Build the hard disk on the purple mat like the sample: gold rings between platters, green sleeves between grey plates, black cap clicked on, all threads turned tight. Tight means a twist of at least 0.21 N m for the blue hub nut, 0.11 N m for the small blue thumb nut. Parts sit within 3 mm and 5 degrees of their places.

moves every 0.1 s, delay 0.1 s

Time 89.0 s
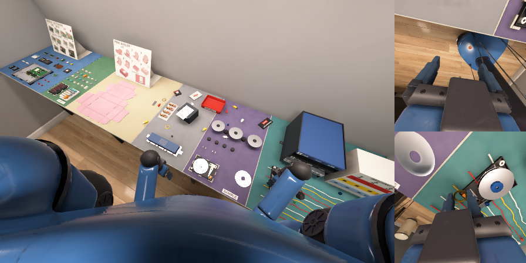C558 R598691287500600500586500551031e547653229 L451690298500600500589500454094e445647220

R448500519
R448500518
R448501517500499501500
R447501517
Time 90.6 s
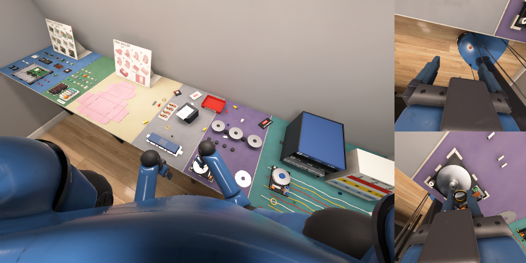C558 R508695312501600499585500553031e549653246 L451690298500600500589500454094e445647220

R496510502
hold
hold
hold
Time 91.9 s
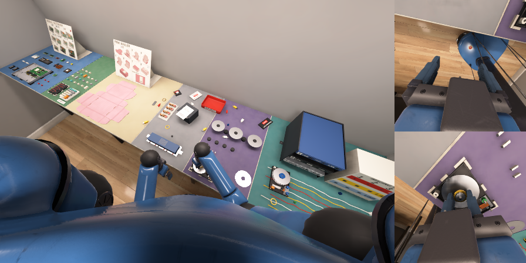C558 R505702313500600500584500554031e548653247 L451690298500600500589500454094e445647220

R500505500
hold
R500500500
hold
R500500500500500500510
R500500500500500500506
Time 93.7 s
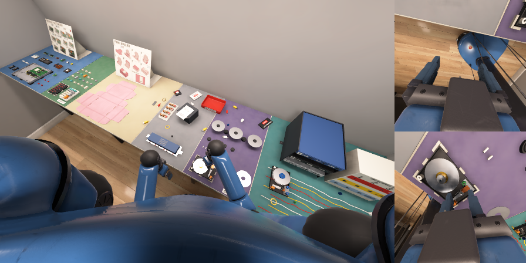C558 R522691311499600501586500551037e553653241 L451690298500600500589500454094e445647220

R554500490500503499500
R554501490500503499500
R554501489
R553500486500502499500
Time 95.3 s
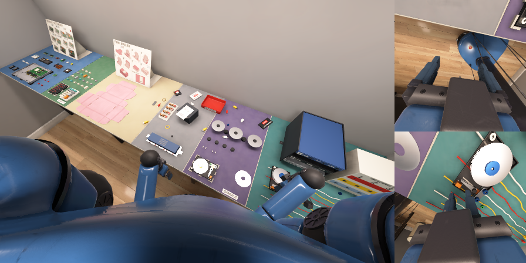C558 R611691277499600501593501537025e547653233 L451690298500600500589500454094e445647220

R546505470499502499500
R542513473499503499500
R536521477
R522522486
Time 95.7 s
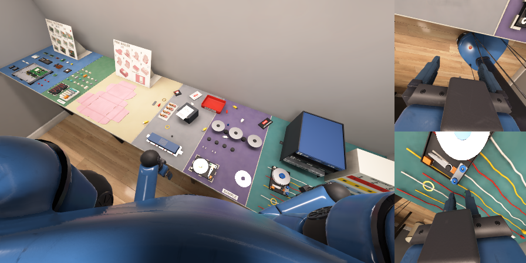C558 R629695265499600500594501534025e556653238 L451690298500600500589500454094e445647220

R509518494500501499500
R502510499
R500503500
hold
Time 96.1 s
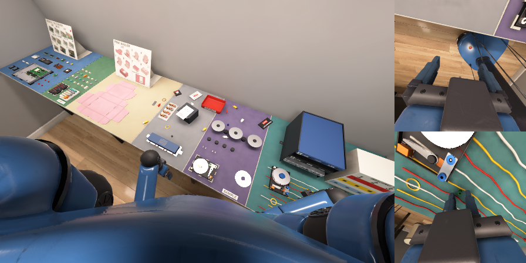C558 R634701262500600501594500533025e558653239 L451690298500600500589500454094e445647220

hold
hold
R500505501
R499508501
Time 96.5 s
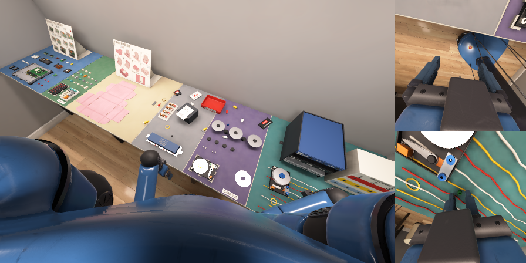C558 R634702263500600500594500533025e558653239 L450690298500600500589500454094e445647220

R499507501499500500500
R499504500
R500503500
R500504500
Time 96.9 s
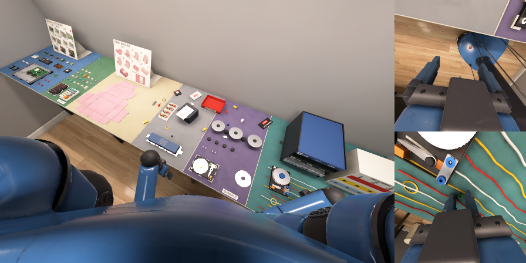C558 R633704263500600500594500533025e558653239 L451690298500600500589500454094e445647220

hold
hold
R500500499500500500481
hold
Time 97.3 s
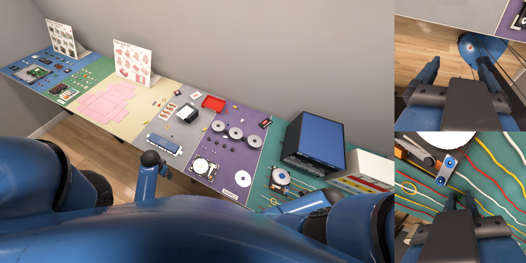C558 R633705263500600500594500533025e557653239 L451690298500600500589500454094e445647220

hold
hold
hold
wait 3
R499489501
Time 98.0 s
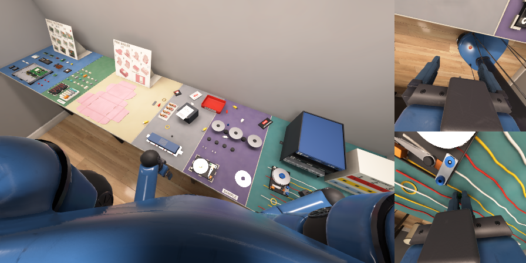C558 R633705263500600500594500533010e557653239 L451690298500600500589500454094e445647220

R496477502
R486471509
R473471517
R462479524
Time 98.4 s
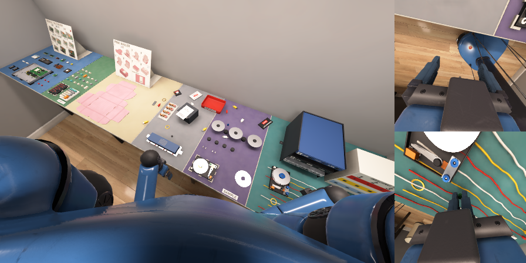C558 R630697264500600500594500533010e556653239 L450690298500600500589500454094e445647220

R456489528
R453497529
R453500528501501501500
R453501527
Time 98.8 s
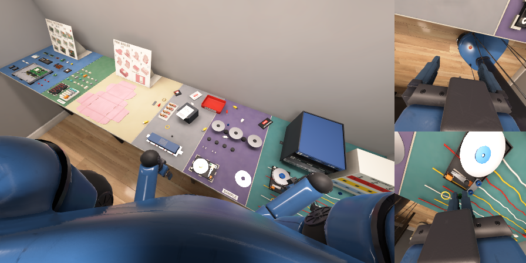C558 R613691276501600499594500533010e548653234 L451690298500600500589500454094e445647220

R452500527
R451500526
R451501525
R450501524501501501500
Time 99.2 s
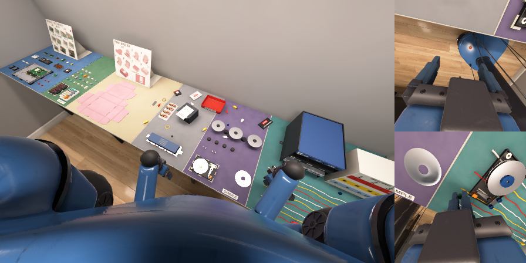C558 R592691287501600499595500532010e545652226 L451690298500600500589500454094e445647220

R449500523
R449500522500501501500
R449501521
R448501520
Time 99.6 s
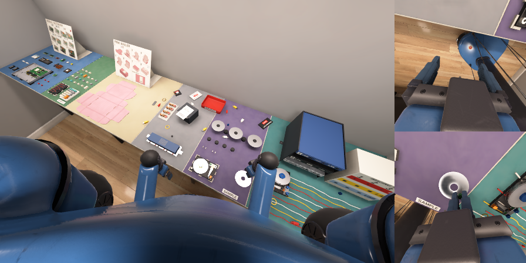C558 R567691298501600499595499531010e552652223 L451690298500600500589500454094e445647221

R447500519
R447501518
R448502518500501501500
R450506516
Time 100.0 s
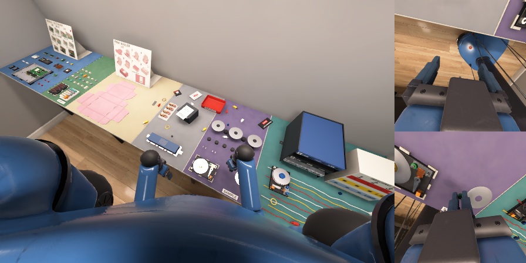C558 R547691305501600500595499531010e555653229 L451690298500600500589500454094e445647220

R454510514
R470514510
R486514505
R495509502
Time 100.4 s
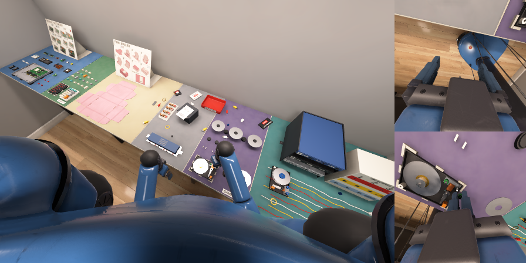C558 R530695311501600499595500530010e554653237 L451690298500600500589500454094e445647220

hold
hold
hold
hold
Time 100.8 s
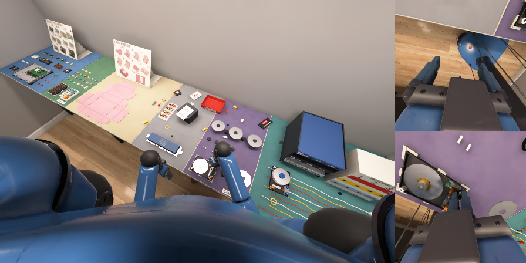C558 R528697311500600500595500530010e554653238 L450690298500600500589500454094e445647220

hold
hold
R500501500
R499502500501500499500
R499504500
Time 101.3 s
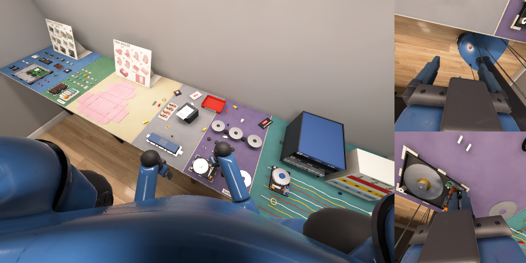C558 R528698312500600500595500530010e554653238 L451690298500600500589500454094e445647220

R500506500500500500500
R500507500
R500507500
R500504500
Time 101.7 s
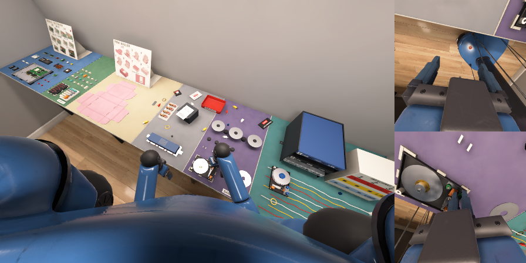C558 R528700312500600500595500530010e554653237 L451690298500600500589500454094e445647220

hold
hold
R500502500500500500510
R500502500500500500506
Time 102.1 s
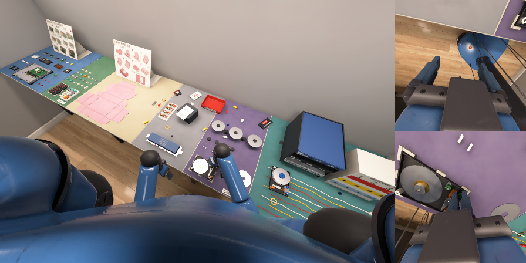C558 R528700312500600500595500530010e554653237 L451690299500600500589500454094e445647221

hold
hold
R500497500
R500491500
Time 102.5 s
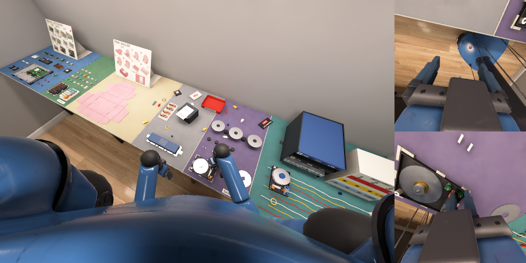C558 R528701311500600500595500530016e554653237 L451690298500600500589500454094e445647220

R500486500
R500483500
R500482500500499500530
R500482500500498500500
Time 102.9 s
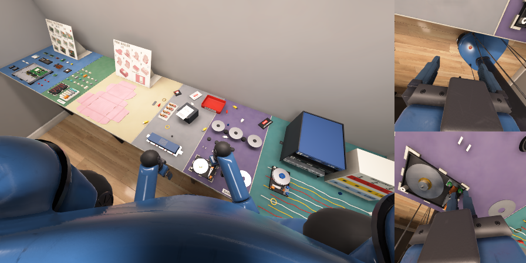C558 R528694312500600500595500531016e554653238 L451690298500600500589500454094e445647220

R500487500500498500500
hold
R500499500
hold
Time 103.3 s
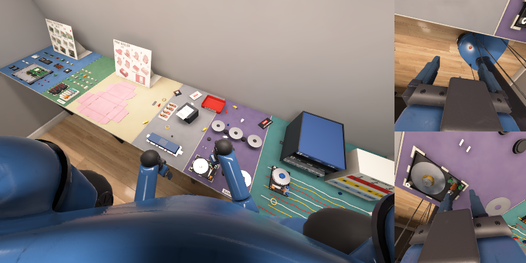C558 R528690312500600501595500532046e554653239 L451690298500600500589500454094e445647220

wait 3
B499502497
B499506490
B499514480
B499521469
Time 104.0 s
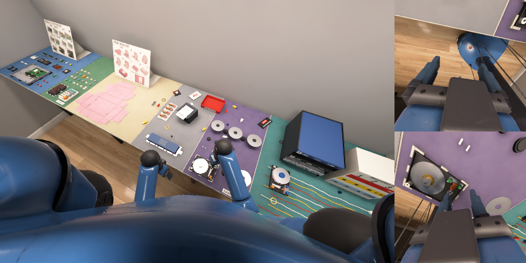C558 R528691312500600500595500532046e553653239 L450690298500600500589500454094e445647220

B498529459
B498535449
B498540442
B499544435
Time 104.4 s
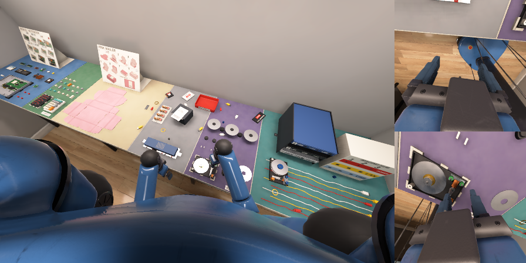C558 R528690312500600500595500532046e553653239 L450690298500600500589500454094e445647220

B499547429
B499550425
B499552423
B499553421
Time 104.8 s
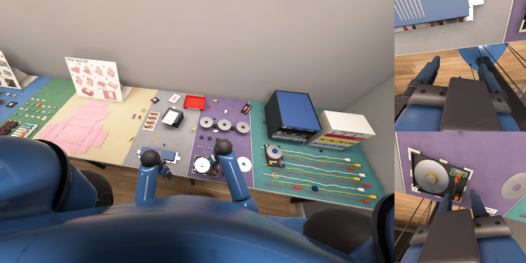C558 R528690312500600500595500532046e551653238 L450690299500600500589500454094e442647222

B499552422
B499551424
B499549428
B499545432
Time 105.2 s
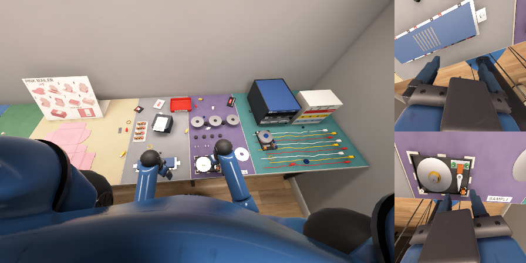C558 R528690312500600501595499532046e552653238 L451690299500600500589500454094e443647222

B499541439
B498536447
B498530455
B498523464
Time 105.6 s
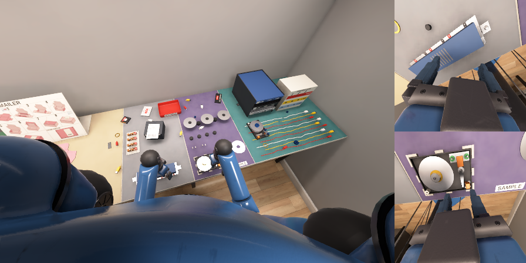C558 R528690312500600500595499532046e554653239 L451690298500600500589500454094e446647220

B499516475
R502500500 B499509486
hold
hold
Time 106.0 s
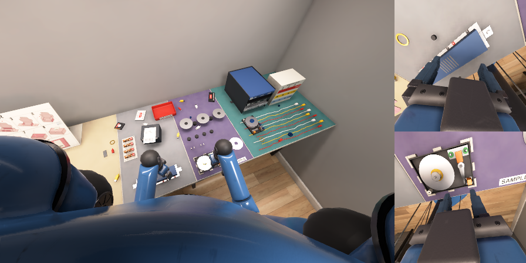C558 R528690312500600500595499532046e554653239 L451690298500600500589500454094e446647220

hold
hold
hold
hold
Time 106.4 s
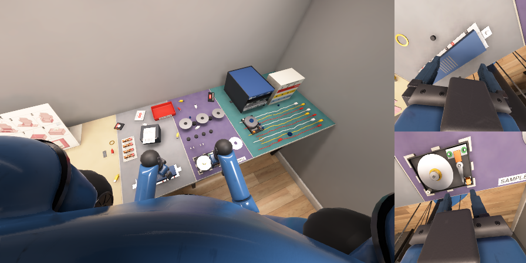C558 R528690312500600500595500532046e553653239 L450690298500600500589500454094e445647220

hold
hold
hold
R511500506 L504497511
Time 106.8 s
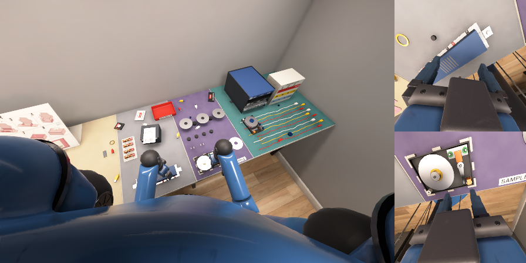C558 R528690311500600500595500532046e554653239 L451690298500600500589500454094e445647220

R523500513 L508495524
R535500521 L512496537500501500500
R543500526 L515498547
R547500528499500500500 L516499552500501500500
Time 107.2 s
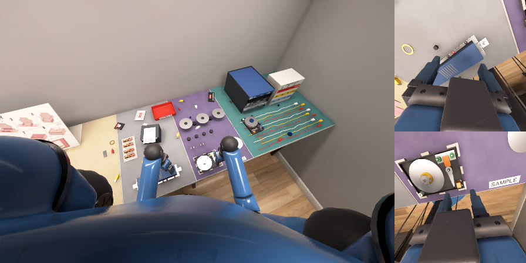C558 R537690317500600500595500532046e554653242 L454689308500600500588500453094e445651232

R547500528 L517499552500501500500
R547500527 L517499551
R547500527 L516499550500501500500
R547500528 L516499550
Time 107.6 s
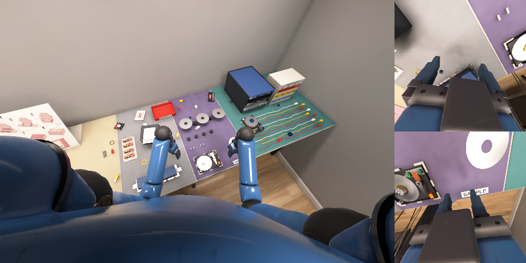C558 R558691328499600499595501532046e555652251 L461689330500600500588500452094e448653255

R548500528 L517500551501501500500
R548500528 L517500552
R547499528 L516499551501501499500
R547499527 L516499551501501499500
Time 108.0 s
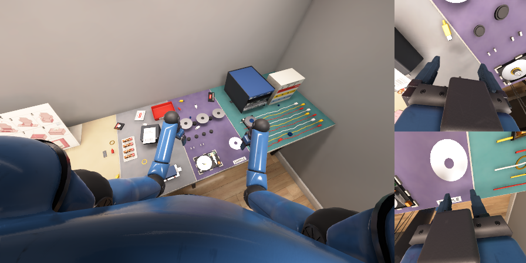C558 R581691342500600499595501532046e563648269 L469689356500600500587500451094e454648283

R547500527 L516499551501501500500
R547502527 L517499551500501500500
R545506527 L517500550500501500500
R540515524 L516503549501501500500
